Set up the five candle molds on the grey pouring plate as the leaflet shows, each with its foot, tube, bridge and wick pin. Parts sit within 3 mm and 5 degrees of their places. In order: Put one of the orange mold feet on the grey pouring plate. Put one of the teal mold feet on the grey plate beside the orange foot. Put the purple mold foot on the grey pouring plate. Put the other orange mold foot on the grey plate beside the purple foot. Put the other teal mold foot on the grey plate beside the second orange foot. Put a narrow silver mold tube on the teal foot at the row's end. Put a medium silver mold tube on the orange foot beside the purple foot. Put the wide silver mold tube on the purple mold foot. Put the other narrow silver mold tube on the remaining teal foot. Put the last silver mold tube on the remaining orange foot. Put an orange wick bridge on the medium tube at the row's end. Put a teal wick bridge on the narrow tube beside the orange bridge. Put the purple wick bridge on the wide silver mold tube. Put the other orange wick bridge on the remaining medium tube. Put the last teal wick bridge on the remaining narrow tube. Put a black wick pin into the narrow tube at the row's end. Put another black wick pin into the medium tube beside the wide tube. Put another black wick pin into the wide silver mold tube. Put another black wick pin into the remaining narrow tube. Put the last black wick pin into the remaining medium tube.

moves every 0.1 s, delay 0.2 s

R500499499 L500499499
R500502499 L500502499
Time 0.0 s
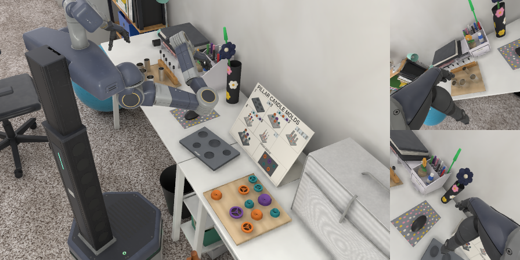C540 R494750656500600500570500571096t515488623i521606624m504606625r487607622l472604602e502733572 L394745716500600500430500429096t515512623i521394624m504394625r487393622l472396602e312740692

R500509499e500510500 L499509499e500510500
R499518498e500518500 L499517498e500518500
R499523498e500523500 L500522498e501523500
R500524499e499523499 L500524499e501524499
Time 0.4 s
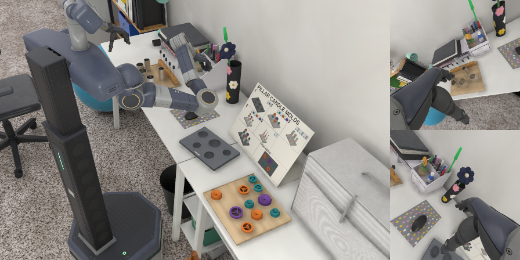C540 R494755656500600500570500571096t515488623i521606624m504606625r487607622l472604602e502738572 L394749716500600500430500429096t515512623i521394624m504394625r487393622l472396602e312744691

R500521499e500521500 L500522499e500521499
R500516499e500518501 L500516499e500517502
R499509499e501513502 L499509499e501511504
hold
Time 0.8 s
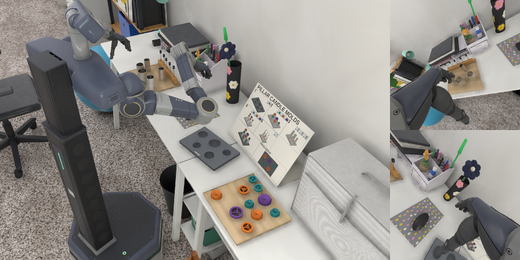C540 R494764656500600500570500571096t515488623i521606624m504606625r487607622l472604602e502747571 L394759716500600500430500429096t515512623i521394624m504394625r487393622l472396602e312753691

hold
hold
L500500498
hold
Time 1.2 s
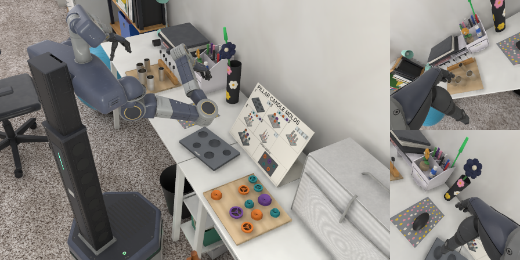C540 R494765656500600500570500571096t515488623i521606624m504606625r487607622l472604602e502748572 L394760716500600500430500429096t515512623i521394624m504394625r487393622l472396602e312754692

hold
R500500499 Li501500500r500508501l500501501
Li502500500m501500500r500538496l502520507
Li502500500m502500500r502563471l505552498
Lr502553450l507562471
Lr502526452l505540452
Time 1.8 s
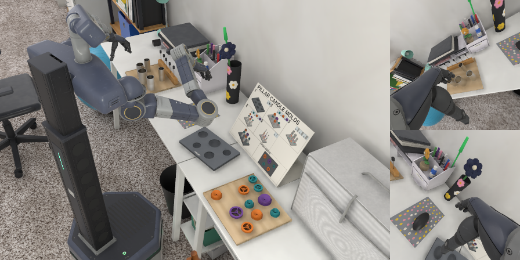C540 R494765657500600500570500571096t515488623i521606624m504606625r487607622l472604602e502748572 L394760716500600500430500429096t515512623i522395624m504394625r487407623l472401605e312754692

Lr501504473l502513462
Ll500500483
hold
Lr500500499l501500498
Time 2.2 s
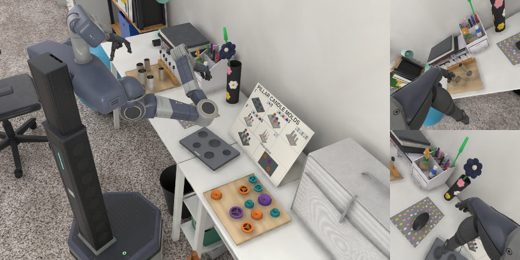C540 R494765657500600500570500571096t515488623i521606624m504606625r487607622l472604602e502748572 L394760716500600500430500429096t515512623i523394624m506394625r490460568l478461563e312754692

Ri501500500r500492501l500499501
Ri502500500m501500500r500462496l502480507 Ll500499499
Rm502500500r502437471l505448498
Rm502500500r502447450l507438471
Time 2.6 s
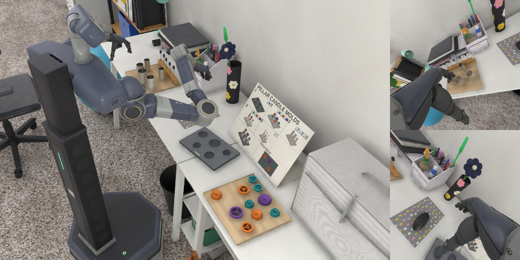C540 R494765657500600500570500571096t515488623i522605624m504606625r487592623l472599605e502748572 L394760716500600500430500429096t515512623i523394624m506394625r490460566l479461560e312754692

Ri501500500r502475452l505460452
Rr501496473l502487464
Rl500500483
hold
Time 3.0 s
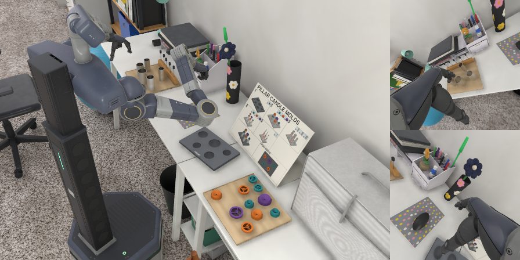C540 R494765657500600500570500571096t515488623i524605624m506606625r490540569l478538565e502748572 L394760716500600500430500429096t515512623i523394624m506394625r490460566l478461560e312754692

Rr500500499l500501497 B500499496
B499497485
B497493470
B495489455
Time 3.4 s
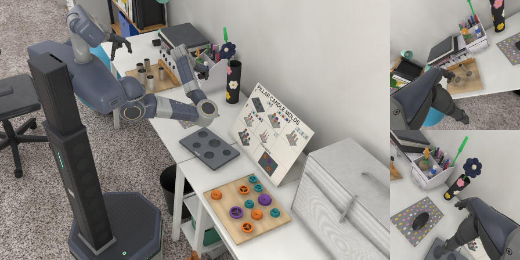C540 R495765654500600500572500570096t515488623i524605624m506606625r490540566l478539560e502748569 L397760715500600500428500430096t515512623i523394624m506394625r490460566l478461560e315754693

B494486444
B494485437
B493485433
B493485432
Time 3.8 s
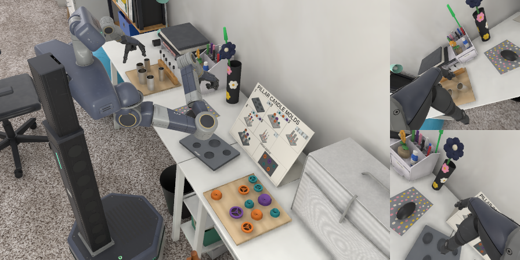C540 R507765628500600500582500557096t515488623i524605624m506606625r490540566l478539560e500748543 L420760704500600500418500443096t515512623i523394624m506394625r490460566l478461560e336754696

B494485437
B495487445
B495490456
B497493470
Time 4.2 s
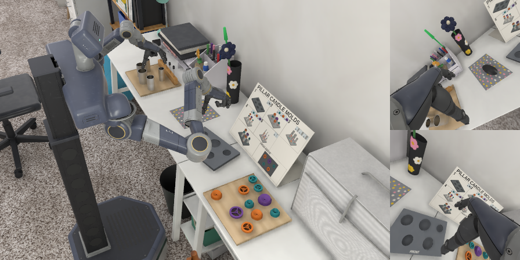C540 R516765595500600500592500540096t515488623i524605624m506606625r490540566l478539560e492748514 L445760687500600500408500460096t515512623i523394624m506394625r490460566l478461560e360754695

B499497486
hold
hold
hold
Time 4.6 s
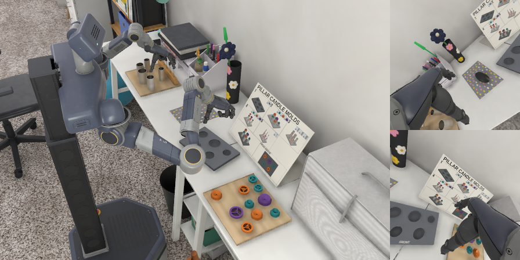C540 R517765586500600500594500535096t515488623i524605624m506606625r490540566l478539560e488748506 L452760681500600500406500465096t515512623i523394624m506394625r490460566l478461560e367754694

hold
hold
R499505492t500505501i500491501m500494500
R499513484t500512501i500485501m500488500
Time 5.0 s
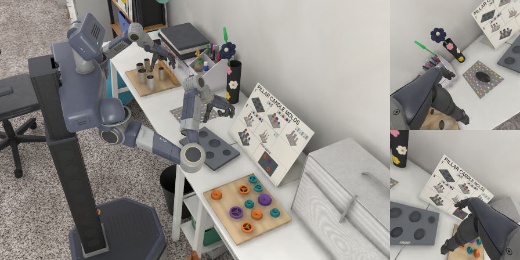C540 R517765586500600500594500535096t515488623i524605624m506606625r490540566l478539560e489748506 L451760682500600500406500465096t515512623i523394624m506394625r490460566l478461560e367754695

R498521475500499500500t500512501i500486500m500488500
R498527467t500513500i500489500m500488500
R497530463500499500500t500512500i500488500m500488500e471525464
R497531462t500513500i500494500m500488500e466524463
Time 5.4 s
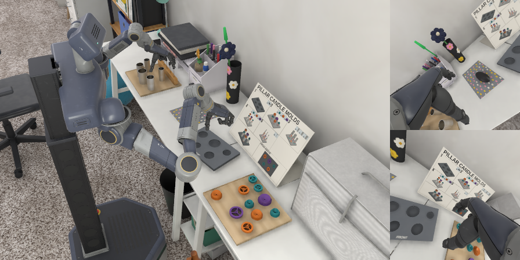C540 R516774576500600500593500535074t515501624i524588625m506593625r490540566l478539560e482756496 L452760682500600500406500465096t515512623i523394624m506394625r490460566l478461560e367754694

R497532461500499500500t500505500i500495500m500490500e461524467
R498532461500498500500t500504500i500497500m500495500e457524470
R497532462t500503500m500497500e455522474
R497533462500499500500t500501500i500499500e454519478
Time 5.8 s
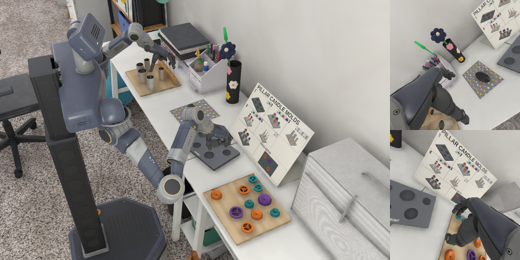C540 R516788559500600500593500538053t515512624i524580625m506580625r490540566l478539560e464767481 L452760682500600500406500465096t515512623i523394624m506394625r490460566l478461560e367754694

R498532462500499500500t500507499i500496499m500495499r500500498l501500498e454516482
R498532462500499500500t500502500i500499500m500499500r500500499l501500500e455513486
R498530464500499500500t500507500i500497500m500497500r500500499l501500499e459509489
R498527467t500498500i500501500m500502500r500500501l500500501e465506492
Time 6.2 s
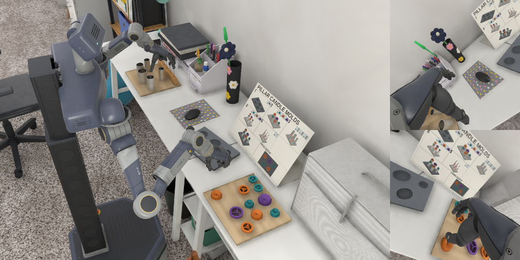C540 R515803542500600500592500539045t515517624i524577625m506576625r490540565l479539559e444774473 L452760682500600500406500465096t515512623i523394624m506394625r490460566l478461560e367754694

R498520475t500498500i500501500
R498513484
R499506492500499500500
hold
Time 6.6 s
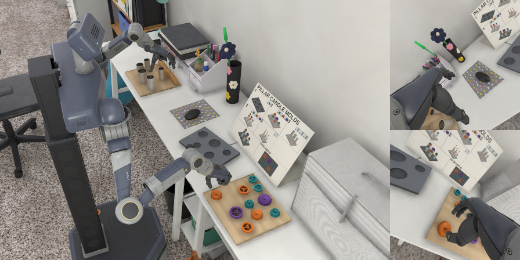C540 R514812532500600500592500540047t515516624i524578625m506578625r490540566l479539560e433776470 L451760682500600500406500465096t515512623i523394624m506394625r490460566l478461560e367754694

hold
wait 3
R498499500
hold
hold
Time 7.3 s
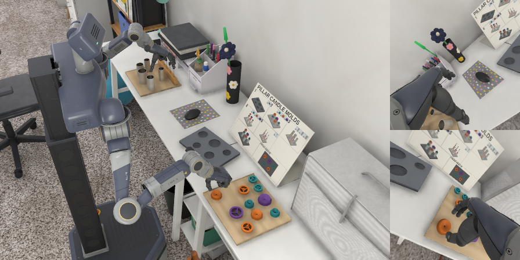C540 R514813531500600500591500540047t515516624i524578625m506578625r490540566l479539560e431776470 L452760682500600500406500465096t515512623i523394624m506394625r490460566l478461560e367754694

hold
R499507500
R499514500
R500517500
R500518500
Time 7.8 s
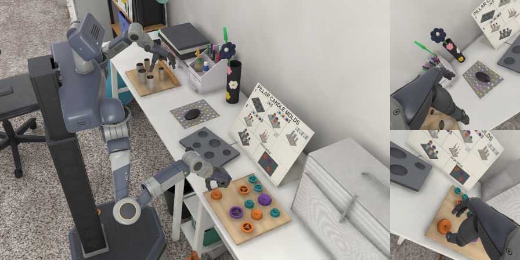C540 R514815531500600500591500540047t515516624i524578625m506578625r490540566l479539560e430777471 L452760682500600500406500465096t515512623i523394624m506394625r490460566l478461560e367754694

R499516499
R499512499
R499506500
hold
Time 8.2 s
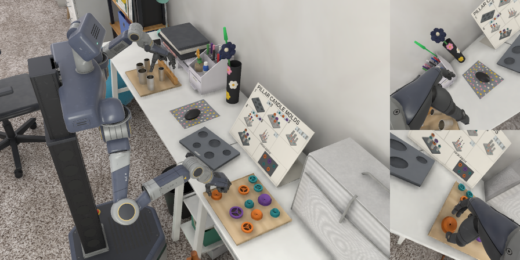C540 R514823531500600500591500540047t515516624i524578625m506578625r490540566l479539560e428780473 L452760682500600500406500465096t515512623i523394624m506394625r490460566l478461560e367754694

hold
hold
Rt500505500i500495500m500496500
hold
Rt500505500i500495500m500496500
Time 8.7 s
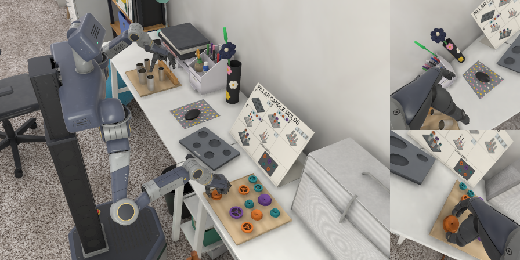C540 R514824531500600500591500540046t515516624i524577625m506577625r490540566l479539560e428780473 L452760682500600500406500465096t515512623i523394624m506394625r490460566l478461560e367754694

Rt500504500i500495500m500496500
R500500499500499500500t500504500i500496500m500496500
Rt499500500i500498500m500496500
Rt500499500i500501500m500496500
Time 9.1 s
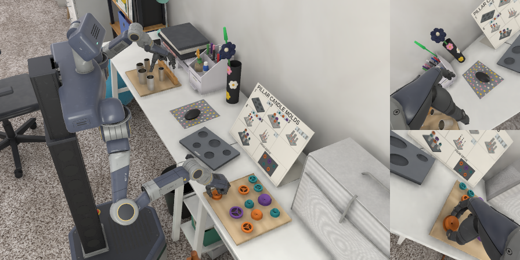C540 R514824531500600500591500541035t515521624i524571625m506572625r490540566l479539560e428780473 L452760682500600500406500465096t515512623i523394624m506394625r490460566l478461560e367754694

Rt500506499i500497499m500498499r500500499l500500499
R499500500500499500500t501514498i499494499m500497499r500500497l500500497
R499498500t501511498i499495499m500498499l501500497
R499490500500499499500t501511498i499495499m500496499r500500497
R498482503500499499500t501511498i499494499r500500497l501501498
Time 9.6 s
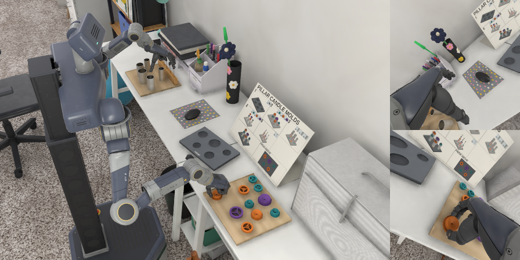C540 R514824531500600500591500542033t515522624i524570625m506571625r490540564l478539558e428779472 L452760682500600500406500465096t515512623i523394624m506394625r490460566l478461560e367754694

R497482518500498500500m500495499l501500498e516496499
R496486535500497500500r500500497l500500498
R494492546500497500500r500500497l500500498
R493494550500497500500
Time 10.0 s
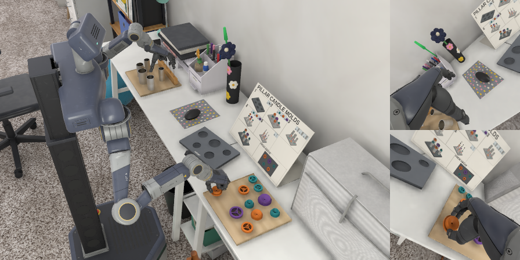C540 R513817536500600500590500544033t515523624i524570625m506571625r490540561l479540555e434779473 L451760681500600500406500465096t515512623i523394624m506394625r490460566l478461560e367754695

R493495550500497500500m500495498r500501497l500501498
R493495550500497500500e533505525
R493495550500497500500e534503527
R493495550500497499500r500501499l500501498e534502530
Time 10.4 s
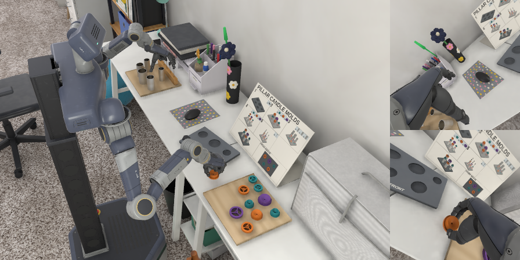C540 R511815558500600500588500548033t515523624i523570625m506571625r490540558l478540553e448782483 L452760682500600500406500465096t515512623i523394624m506394625r490460566l478461560e367754695

R493495550500497499500e533500532
R494495550501497500500e531498535
R493495550501497500500r499502499e530495537
R493495550500497499500e528493539
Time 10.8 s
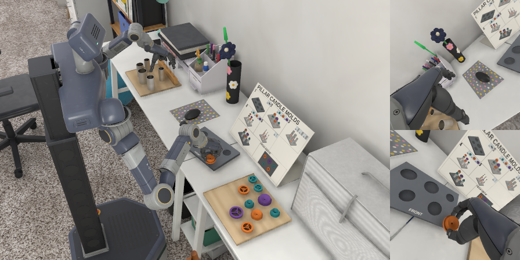C540 R508813578500600499586500552033t515523624i523570625m506571625r490541556l478541551e459783493 L452760682500600500406500465096t515512623i523394624m506394625r490460566l478461560e367754695

R493495550500497499500e525491541
R493495550501497500500e522490542
R493495550501497500500t500514497i499493499m500494499e519489543
R493495549501497500500t501515496i499492498m500494498e516487544
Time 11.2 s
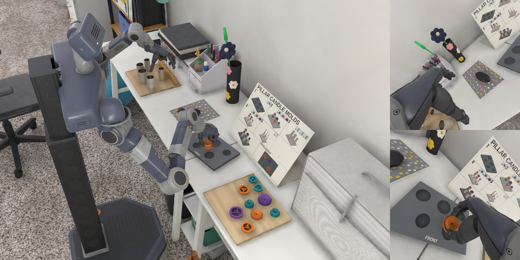C540 R505811604500600499583500556033t515523624i523570625m506571625r490543556l478542551e474778515 L452760682500600500406500465096t515512623i523394624m506394625r490460566l478461560e367754694

R493497546501497499500t501516496m500493498
R494501541501497499500
R496507526
R498511510500498500500
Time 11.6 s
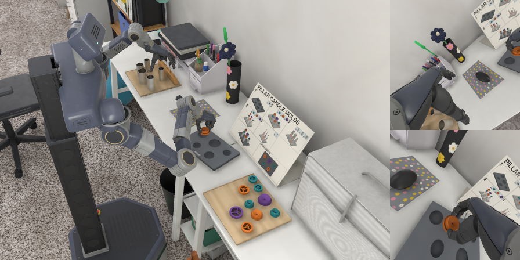C540 R503810625500600500580500560032t515523624i524570625m506571625r490543556l478542551e479774534 L452760682500600500406500465096t515512623i523394624m506394625r490460566l478461560e367754695

R499508501
R499503498
hold
hold
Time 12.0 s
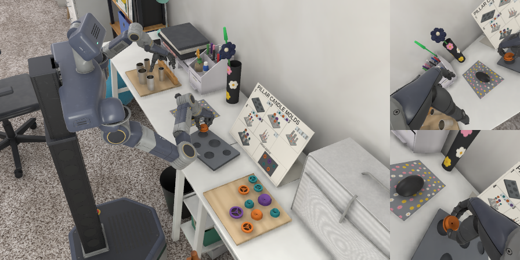C540 R502813630500600499579500561032t515523624i524570625m506571625r490543556l478542551e478774536 L451760682500600500406500465096t515512623i523394624m506394625r490460566l478461560e367754695

R498507499501500500500
R498515499
R498517498
R498515498e497504498
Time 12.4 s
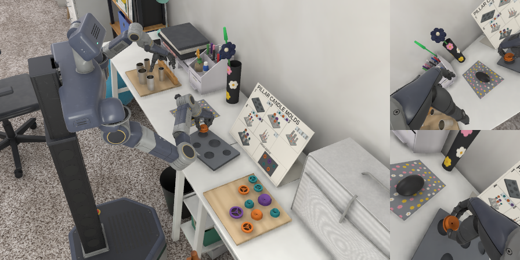C540 R501816630500600500579500561032t515523624i524570625m506571625r490543556l478542551e477776535 L451760682500600500406500465096t515512623i523394624m506394625r490460566l478461560e367754695

R499513499e499502498
R500509499
hold
hold
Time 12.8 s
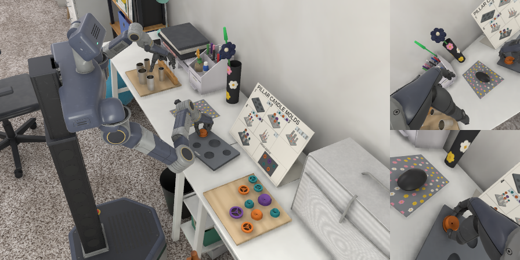C540 R501823630500600500579500561032t515523624i524570625m506571625r490543556l478542551e476777535 L451760682500600500406500465096t515512623i523394624m506394625r490460566l478461560e367754695

hold
Rt501508499i500496499m500496499
R500500499501499500500t500499500i500499500m500499500
Rt500499500i500501500m500502500
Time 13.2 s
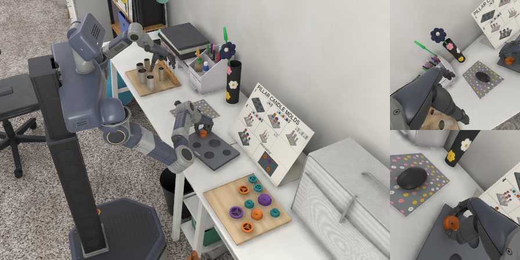C540 R501823630500600500579500561033t515523624i524570625m506571625r490543556l478542551e476778535 L451760682500600500406500465096t515512623i523394624m506394625r490460566l478461560e367754695

Rt500498500i500503500m500503500
Rt500497500i500504500m500504500
R499498499500499500500t500494500i500506500m500506500r500499502l500499501
R499490499t500495500m500504500r501497503l501498505
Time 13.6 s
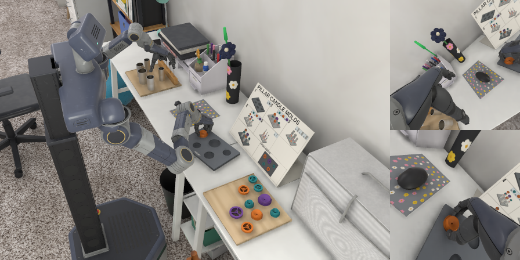C540 R501823630500600501578499562037t515520624i524572625m506573625r490543556l478542551e476778534 L451760682500600500406500465096t515512623i523394624m506394625r490460566l478461560e367754695

R500481497500499500500t500497500r500499505l500499504
R505478485500497500500r500499503l501498504
R511481472500495500500i500501500r500501505l501499504
R516488461500494500500r500499505l501499504e501498464
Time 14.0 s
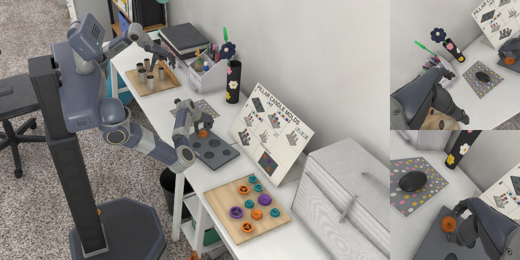C540 R501818629500600501577500564047t515515624i524578625m506578625r490541560l478540555e477777534 L451760682500600500406500465096t515512623i523394624m506394625r490460566l478461560e367754695

R518494454500494500500r500499505e497499458
R519496452500494500500r500500502e492501458
R518497452500494501500r500500501l500500501e490501460
R519498452500494501500e489498462
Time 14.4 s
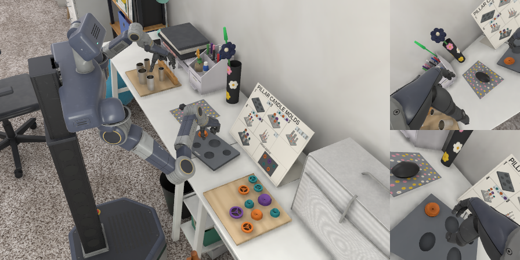C540 R509813611500600501571499570048t515515624i524578625m506578625r490540566l479539559e477776518 L452760682500600500406500465096t515512623i523394624m506394625r490460566l478461560e367754695

R520497452500494500500e488496464
R519497452500494500500e488495467
R519497452500494500500e488494470
R519497452499494500500e488493473
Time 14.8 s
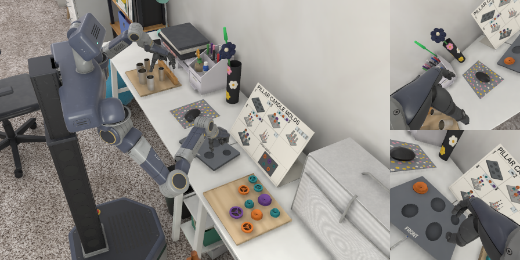C540 R519812588500600501563499577048t515515624i524578625m506578625r490540566l479539560e470776497 L451760682500600500406500465096t515512623i523394624m506394625r490460566l478461560e367755694

R519497452499494500500e489493477
R519497452500494500500e490493479
R519497452500494500500e491492482
R520497452500494500500e493492486
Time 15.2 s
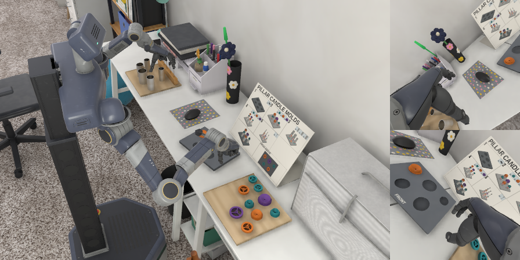C540 R526811569500600501557500582048t515515624i524578625m506578625r490540566l479539560e465773488 L452760682500600500406500465096t515512623i523394624m506394625r490460566l478461560e367754694

R519498453500494500500e496492488
R519498453499494500500e498492490
R519497452499494500500e501491493
R519496453500494500500e503489495
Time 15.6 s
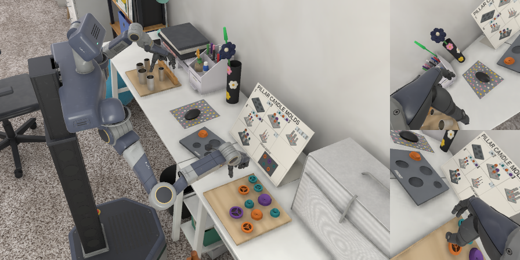C540 R536810545500600501549500587048t515515624i524578625m506578625r490540566l479539560e462769480 L452760682500600500406500465096t515512623i523394624m506394625r490460566l478461560e367755695

R518497453500494500500e506488497
R517500456500494499500e509488499
R515503462499495499500
R510508475499496500500
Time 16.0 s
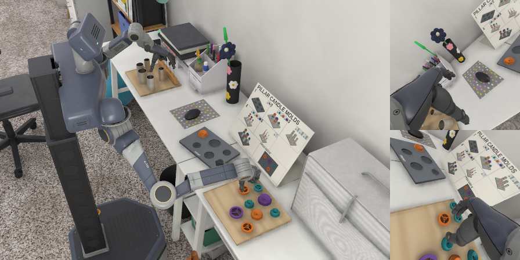C540 R545810525500600501540499592048t515515624i524578625m506578625r490540566l479539560e464764478 L452760682500600500406500465096t515512623i523394624m506394625r490460566l478461560e367754694

R504513489500497500500
R500509497
hold
hold
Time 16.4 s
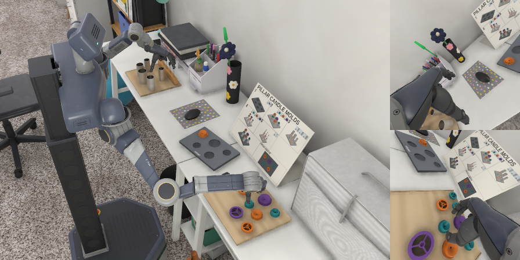C540 R548814518500600501536499593048t515515624i524578625m506578625r490540566l479539560e466764480 L452760682500600500406500465096t515512623i523394624m506394625r490460566l478461560e367754694

R499506500499500500500t500504500i500496500m500496500
R499513500i500498500m500499500
R499516501499500500500t501509499i499496500m500496499r500500498l500501498
R499516500t500501500i500499500m500499500r499500500l500501500
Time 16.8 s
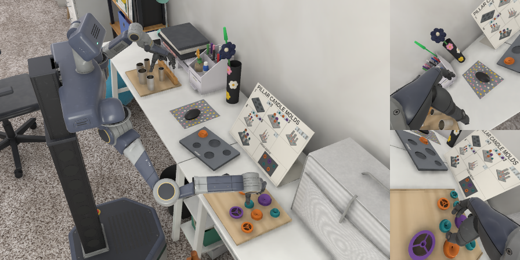C540 R548817518500600500536500593043t515518624i524576625m506576625r490540566l479539560e466765481 L452760681500600500406500465096t515512623i523394624m506394625r490460566l478461560e367754694

R499514500t500506499i500496499m500496499r500500499l500500499
R499511500t499498500i501500500m500501500r500500501l501500501
R499506500i500500501m500500501
Ri500501501
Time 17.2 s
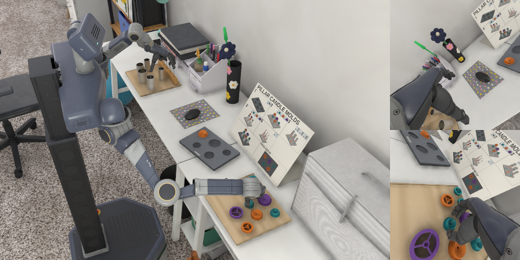C540 R548823518500600500536500593035t515523624i524573625m506573624r490540565l478539559e466767483 L452760682500600500406500465096t515512623i523394624m506394625r490460566l478461560e367754694

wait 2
Rt500504501i500494500m500495500
Rm500494500
Rt500505500i500493499m500494499
R499499500500501500500t500506500i500493500m500494500
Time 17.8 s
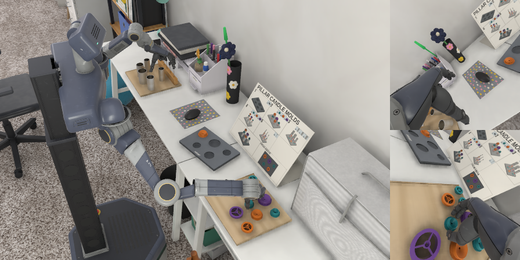C540 R548824518500600500536501593035t515521624i524571626m506571626r490540566l479539559e466767483 L452760682500600500406500465096t515512623i523394624m506394625r490460566l478461560e367754694

Rt500506500i500494500m500495500
Rt500500499i500498500m500498500
R499500500500501500500t501507498i499498499m500498499
Rt501514496i499495498m500495497r500500497l500500497
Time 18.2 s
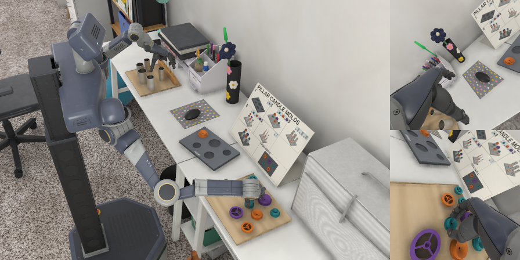C540 R548823518500600500537501593026t515525625i524565626m506566626r490540566l479539559e466767483 L452760682500600500406500465096t515512623i523394624m506394625r490460566l478461560e367754694

Rt502519495i499493498m500493497
R499498500r500500497
R499490500i499492497m500492497r500500497l501500498
R499481501500501499500i498491497l501501498e500492493
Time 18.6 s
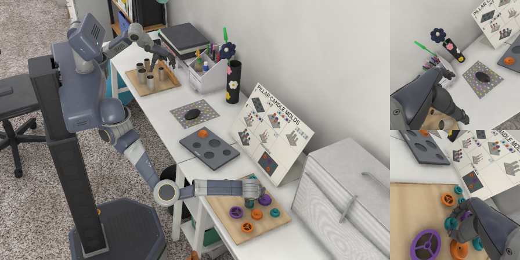C540 R548824518500600500538501593023t515527624i524565625m506566625r490540563l479539557e465768482 L452760681500600500406500465096t515512623i523394624m506394625r490460566l478461560e367754694

R493475510r500500497l501501498
R486475521r500500497l500500498
R480484532
R475493540i499492498r500501497l500500498
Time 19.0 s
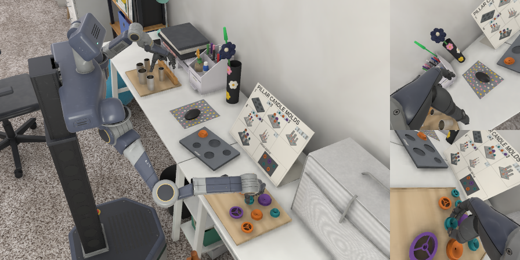C540 R546815521500600499539500592023t515527624i524565625m506566625r490540560l479540554e463766479 L452760681500600500406500465096t515512623i523394624m506394625r490460566l478461560e367754694

R473497543e493509500
R474497544500501500500e496506501
R474497543r500501499l500501499e498507504
R473497543e500507506
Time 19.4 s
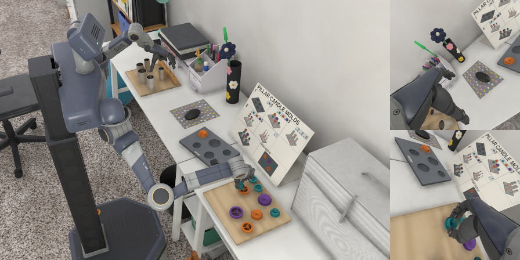C540 R535812539500600499539501592023t515527624i524565625m506566625r490541557l479540552e460770479 L452760682500600500406500465096t515512623i523394624m506394625r490460566l478461560e367754695

R473498543e503506508
R474497543r499501499l500501499e505505510
R474497543501500501500e507505512
R474497543e510505514
